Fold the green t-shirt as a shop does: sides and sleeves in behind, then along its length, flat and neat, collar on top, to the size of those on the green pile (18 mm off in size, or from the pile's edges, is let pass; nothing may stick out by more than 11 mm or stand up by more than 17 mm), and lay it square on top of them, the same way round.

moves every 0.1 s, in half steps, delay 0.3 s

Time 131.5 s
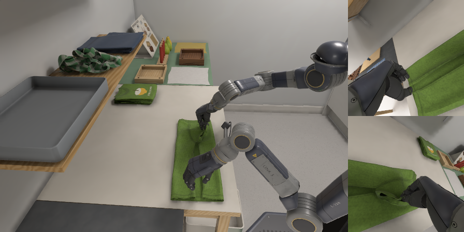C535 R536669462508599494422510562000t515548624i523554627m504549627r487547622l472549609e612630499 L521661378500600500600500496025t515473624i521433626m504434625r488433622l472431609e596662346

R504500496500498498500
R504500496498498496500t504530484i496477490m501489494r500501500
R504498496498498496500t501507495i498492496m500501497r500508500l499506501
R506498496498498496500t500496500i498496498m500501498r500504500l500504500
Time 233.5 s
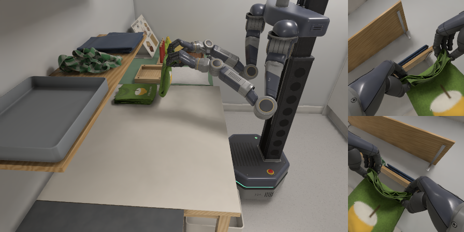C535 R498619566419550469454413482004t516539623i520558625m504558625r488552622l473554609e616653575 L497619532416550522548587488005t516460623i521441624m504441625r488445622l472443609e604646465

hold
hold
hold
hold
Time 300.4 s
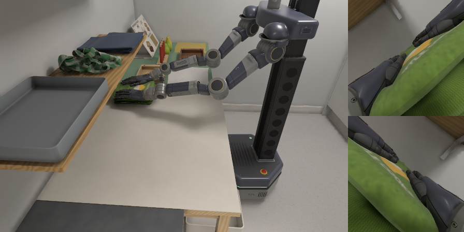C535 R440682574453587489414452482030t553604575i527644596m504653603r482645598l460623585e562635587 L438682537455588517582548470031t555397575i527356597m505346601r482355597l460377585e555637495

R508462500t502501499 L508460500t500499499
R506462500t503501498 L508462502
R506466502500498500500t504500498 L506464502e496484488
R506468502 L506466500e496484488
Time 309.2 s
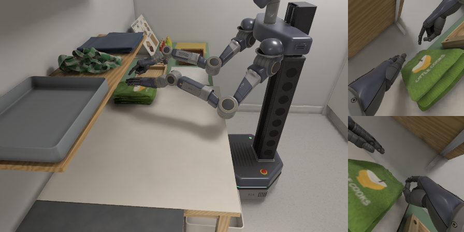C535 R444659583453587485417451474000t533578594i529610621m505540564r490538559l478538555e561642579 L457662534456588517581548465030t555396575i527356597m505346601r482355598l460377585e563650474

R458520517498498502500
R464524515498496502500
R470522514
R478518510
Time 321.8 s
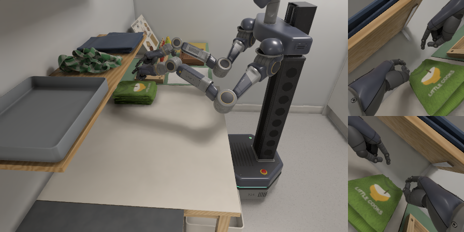C535 R459643574455588490414453481000t532578595i529610621m505540564r490538559l478538555e573640566 L457644533457588519581547465000t533419594i530386619m505461570r491463564l477464561e559641472

L486506488502502500500
L480510482t499500500l500500499
L474516478500502502500
L468518478
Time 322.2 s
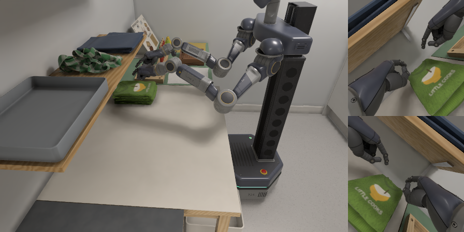C535 R459643574455588490414453481000t532578595i529610621m505540564r490538559l478538555e573640566 L457644532457588519581547465000t533422595i529390621m505460564r490462559l478463555e559641472

L466520476500502502500
L464520475
L466522480
L466524484500502502500
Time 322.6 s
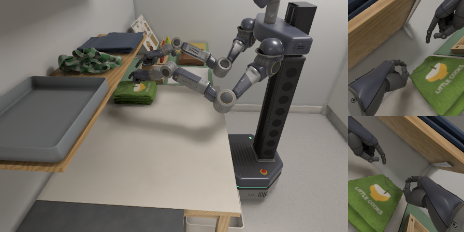C535 R459643574455588490414453481000t532578595i529610621m505540564r490538559l478538555e573640566 L450648528457588520580548464000t532422595i529390621m505460564r490462559l478463555e559641473

L466524486
L466526490500502502500
L466524494
L466526496500500502500
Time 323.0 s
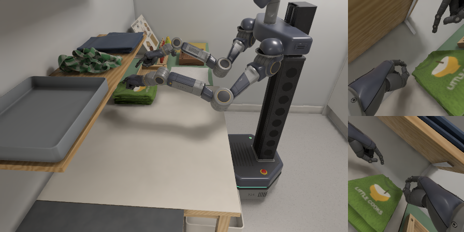C535 R459643574455588490414453481000t532578595i529610621m505540564r490538559l478538555e573640566 L442653523456587521579549463000t532422595i529390621m505460564r490462559l478463554e556641477

L464528497500500502500
L462528499
L466530502500500502500
L474532502
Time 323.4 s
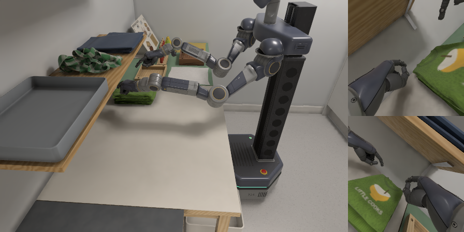C535 R459643574455588490414453481000t532578595i529610621m505540564r490538559l478538555e573640566 L434659521456587522578549462000t532422595i529390621m505460564r490462559l478463554e552640484

L486534502
L496534502
L504532502
L508522502
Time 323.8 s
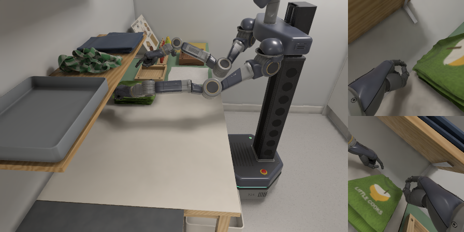C535 R459643574455588490414453481000t532578595i529610621m505540564r490538559l478538555e573640566 L426666520455587523578550463000t532422595i529390621m505460564r490462559l478463554e546635496

L508512500
hold
hold
hold
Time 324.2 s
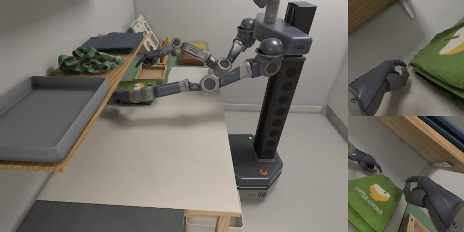C535 R459643574455588490414453481000t532578595i529610621m505540564r490538559l478538555e573640566 L425673521455586522578550462000t532422595i529390621m505460564r490462559l478463554e544634501

L506498504
hold
L506498506
L506500506
L506500508
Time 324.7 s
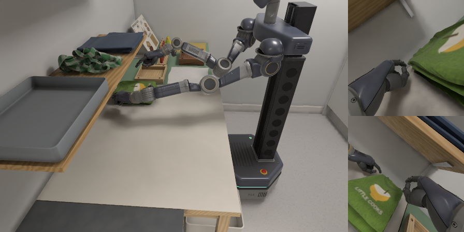C535 R459643574455588490414453481000t532578595i529610621m505540564r490538559l478538555e573640566 L425674521455587522578550462000t532422595i529390621m505460564r490462559l478463554e544634501

L506500508
L506498510
L506498510
L506498510
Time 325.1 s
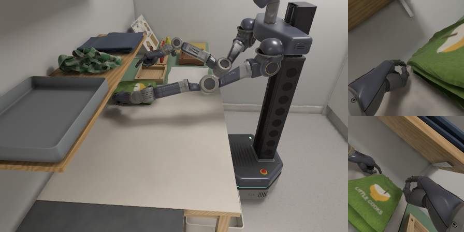C535 R459643574455588490414453481000t532578595i529610621m505540564r490538559l478538555e573640566 L425674521455587522578550462000t532422595i529390621m505460564r490462559l478463554e544634502

L506498508
L506496508
L506496510
L508498510
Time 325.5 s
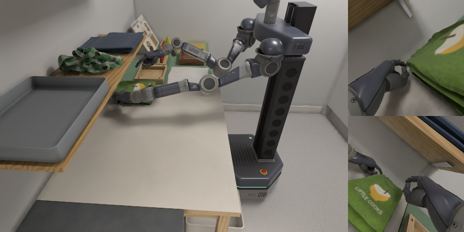C535 R459643574455588490414453481000t532578595i529610621m505540564r490538559l478538555e573640566 L425675523455587522578550462000t532422595i529390621m505460564r490462559l478463554e544634503

L510498508
L510496504
L508496504
L508498506
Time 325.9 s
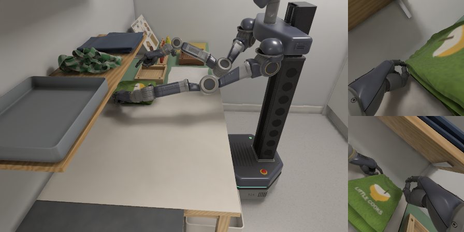C535 R459643574455588490414453481000t532578595i529610621m505540564r490538559l478538555e573640566 L425675525455587522578550462000t532422595i529390621m505460564r490462559l478463554e544635503

hold
hold
hold
hold
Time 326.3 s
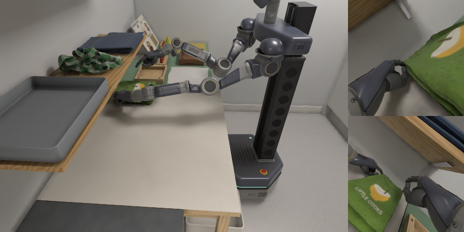C535 R459643574455588490414453481000t532578595i529610621m505540564r490538559l478538555e573640566 L426675526455587522578550463000t532422595i529390621m505460564r490462559l478463554e545638501

L506496502
L508494502
hold
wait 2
L506498498
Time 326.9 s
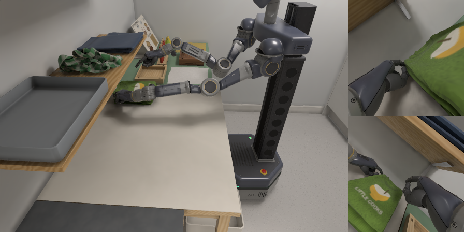C535 R459643574455588490414453481000t532578595i529610621m505540564r490538559l478538555e573640566 L426675526455586522578550462000t532422595i529390621m505460564r490462559l478463554e546639500

L506496494
L504496488
L504496486
L504496486
L504494486498498500500
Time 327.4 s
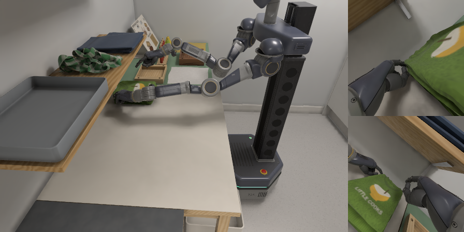C535 R459643574455588490414453481000t532578595i529610621m505540564r490538559l478538555e573640566 L426675525455587522578550462000t532422595i529390621m505460564r490462559l478463554e546639500

L504492492
L506492496
L508486498
L510484498
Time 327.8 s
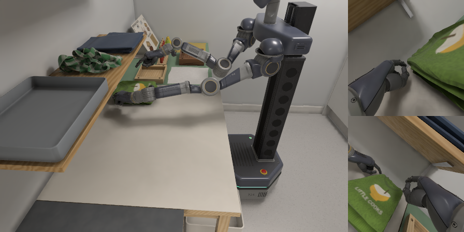C535 R459643574455588490414453481000t532578595i529610621m505540564r490538559l478538555e573640566 L426674521455587521578550463000t532422595i529390621m505460564r490462559l478463554e545637500

L510480498
L510476500e504496482
L510476502
L510476500
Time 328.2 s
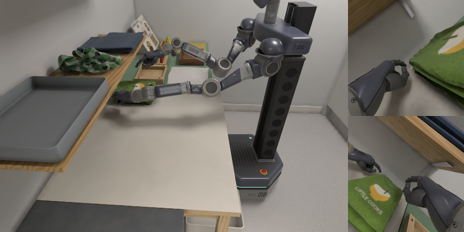C535 R459643574455588490414453481000t532578595i529610621m505540564r490538559l478538555e573640566 L426672520455587521578550463000t532422595i529390621m505460564r490462559l478463554e546638497

L510482502
L508486500
L506492502
hold
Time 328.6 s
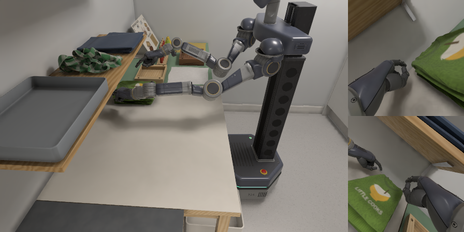C535 R459643574455588490414453481000t532578595i529610621m505540564r490538559l478538555e573640566 L427668520455587521578550463000t532422595i529390621m505460564r490462559l478463554e547638493

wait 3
L504498502
hold
hold
L508490504
L514480504
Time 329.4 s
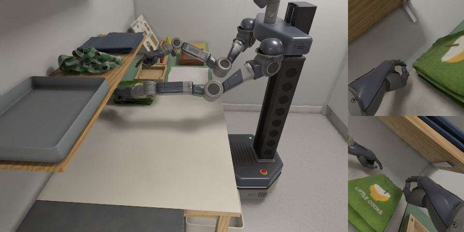C535 R459643574455588490414453481000t532578595i529610621m505540564r490538559l478538555e573640566 L428666519455587521578550463000t532422595i529390621m505460564r490462559l478463554e548638492

L520468504
L526462506500498498500
L534456510
L540456513500498498500
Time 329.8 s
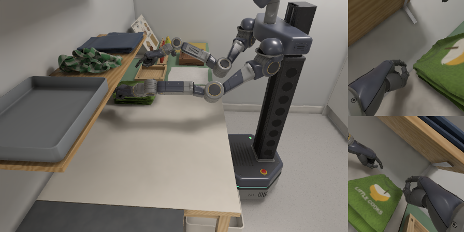C535 R459643574455588490414453481000t532578595i529610621m505540564r490538559l478538555e573640566 L429664520455587521578550463000t532422595i529390621m505460564r490462559l478463554e549639490

L544458513
L546462515e517492462
L548466517500500498500e516492466
L550468519
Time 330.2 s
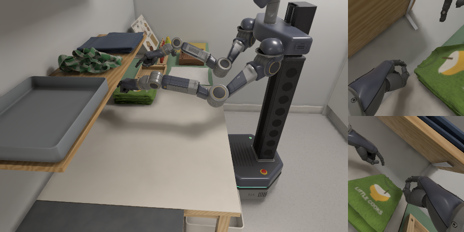C535 R459643574455588490414453481000t532578595i529610621m505540564r490538559l478538555e573640566 L436655522456587520580549464000t532422595i529390621m505460564r490462559l478463554e552639482

L552470521500498498500
L552474521
L550478521
L546482519498500498500
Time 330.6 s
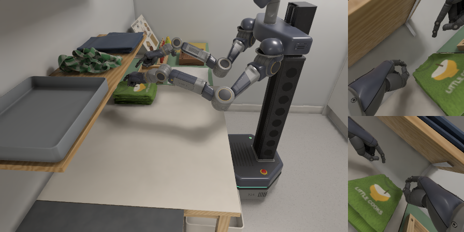C535 R459643574455588490414453481000t532578595i529610621m505540564r490538559l478538555e573640566 L447648525456588520580548464000t532422595i529390621m505460564r490462559l478463554e557638474

L536488515
L526492512
L514498506e502496494
hold
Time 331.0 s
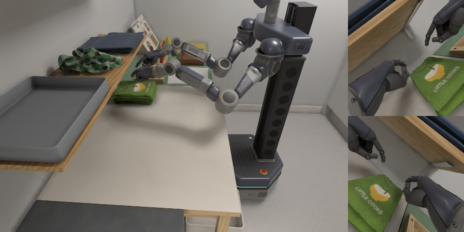C535 R459643574455588490414453481000t532578595i529610621m505540564r490538559l478538555e573640566 L457644529457588519581547465000t532422595i529390621m505460564r490462559l478463554e561640469

L502498502
hold
hold
hold
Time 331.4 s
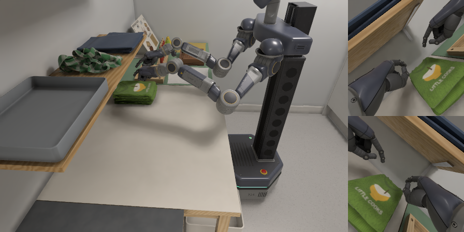C535 R459643574455588490414453481000t532578595i529610621m505540564r490538559l478538555e573640566 L459644529457588519581547465000t532422595i529390621m505460564r490462559l478463554e562639468

hold
L500498502
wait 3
R510498506 L510496498
R520496510500502500500 L520494494500498500500
R532492514e516504490 L530492490
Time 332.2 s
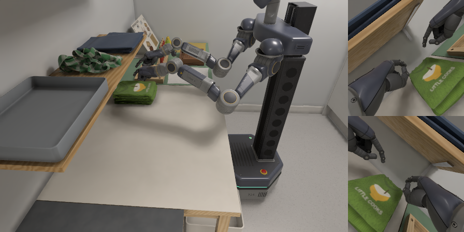C535 R459643574455588490414453481000t532578595i529610621m505540564r490538559l478538555e573640566 L459644530457588519581547465000t532422595i529390621m505460564r490462559l478463554e561639469

R542488519500504500500e520504486 L536490487500498500500
R550486525500506500500e524508486 L544486485500498500500
R554484527500506500500e526510486 L550482483500496500500
R554482527500506500500e524508488 L550480483
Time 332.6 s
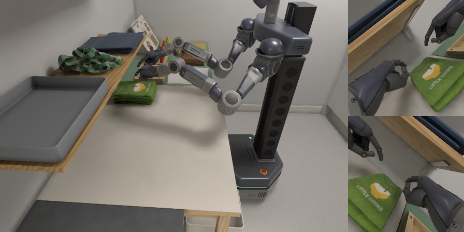C535 R463643575454588490413453482000t532578595i529610621m505540564r490538559l478538555e575641564 L462643528457588519581547465000t532422595i529390621m505460564r490462559l478463554e564640467

R552480527500506500500e520504488 L550478483500496500500
R552476527500506500500e518500488 L550476485
R552474525500506500500e516498490 L550474485500498500500
R550470525500506500500e512490490 L550470487500498500500
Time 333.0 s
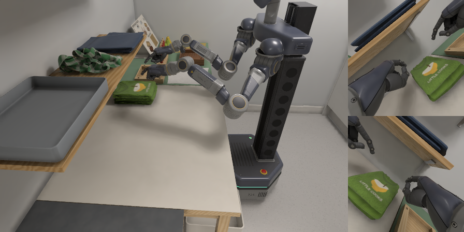C535 R474640580454588492413453486000t532578595i529610621m505540564r490538559l478538555e581643561 L472639524456588518582547467000t532422595i529390621m505460564r490462559l478463554e570641461

R548468525500506498500 L548468489498498500500
R544468521 L542468491498498498500
R538472519500504500500 L538472491500498498500
R528478516 L530478494500498500500
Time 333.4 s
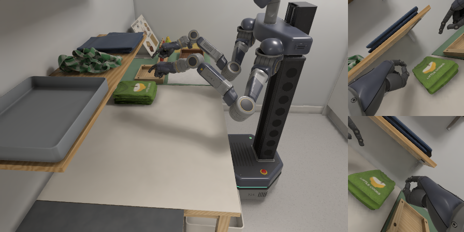C535 R485634586453588495413453490000t532578595i529610621m505540564r490538559l478538555e585643559 L482634520456588517582548469000t532422595i529390621m505460564r490462559l478463554e576641457

R520484510500502500500 L520484496
R510492506 L510490500
hold
hold
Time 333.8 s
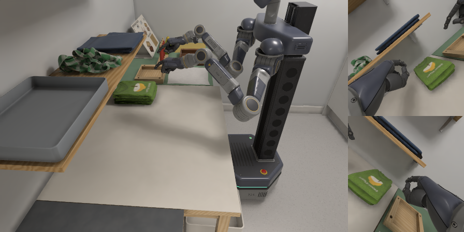C535 R493628590453588496412453493000t532578595i529610621m505540564r490538559l478538555e586641557 L491628518455588516583547470000t532422595i529390621m505460564r490462559l478463554e579639454

R502498502
hold
Lt500507508i499500501m500501504r500500501
Lt497528524i496502502m500500523r500505511l501502504
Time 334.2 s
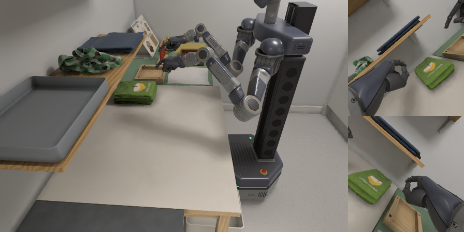C535 R493627590453588496412453493000t532578595i529610621m505540564r490538559l478538555e586640557 L491627518456588516583547470000t532422595i529390621m505460564r490462559l478463554e579639454

Lt491557531i494503503m499474553r498491546l501502527
Lt487571521i494504502m499441554r498459561l498479550
Lt486561505m499443533r496431546l493439544
Lt490538496m500464508r498445517l493434519
Lm500482500r500473500l498459498
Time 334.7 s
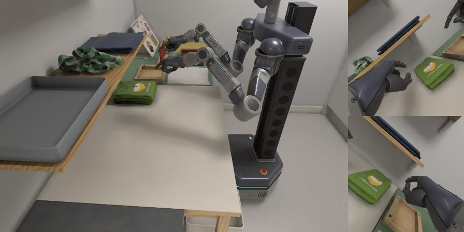C535 R493627590453588496412453493000t532578595i529610621m505540564r490538559l478538555e586640557 L491627518456588516583547470009t529449618i525391623m505459592r491467576l479467563e579639454

Lr500487498l500487495
Ll500493496
Rt500497504i499499500m500499502
Rt499481518i497498501m500496514r500498506l500499502
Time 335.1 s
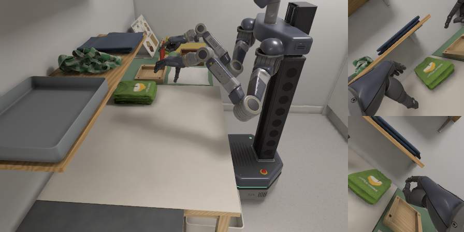C535 R493627590453588496412453493000t532578595i529610621m505540564r490538559l478538555e586640557 L491627518456588516583547470096t515510623i521396625m504400626r487401623l472402606e579639454

Rt492446531i495497502m499516546r499500531l502494516
Rt488431526i494496503m499545557r498535560l499510544
Rt486436510i495497501m499565541r497564554l493548550
Rt489457497i497498501m499551515r498561527l492570528
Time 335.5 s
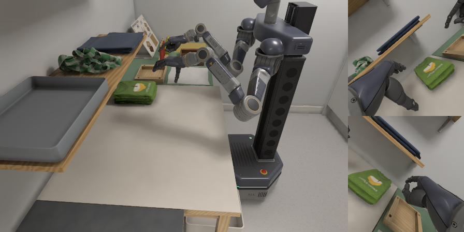C535 R493627590453588496412453493000t532573601i527609622m505538568r490537560l478537555e586640557 L491627518456588516583547470096t515512623i521396625m504394626r487393622l473398603e579639454

Ri499500500m500526501l496551504
Rm500509499r500516498l500522494
Rl500509496
hold
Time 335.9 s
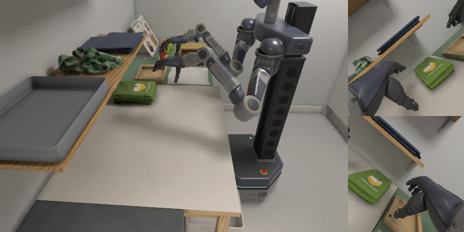C535 R493627590453588496412453493095t517493625i521606624m504601626r487595623l472590608e586640557 L491627518456588516583547470096t515512623i521396625m504394626r487393622l472397603e579639454

Rm500501500l500503498
hold
hold
hold
hold
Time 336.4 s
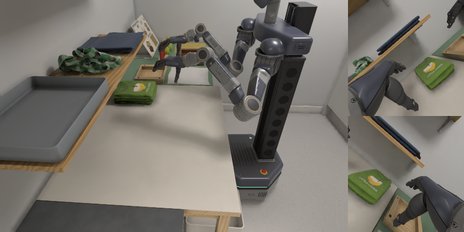C535 R493627590453588496412453493096t515488623i521603625m504606625r487606622l472602603e586640557 L491627518456588516583547470096t515512623i521396625m504394626r487393622l472397603e579639454

hold
hold
hold
hold
Ll500499499
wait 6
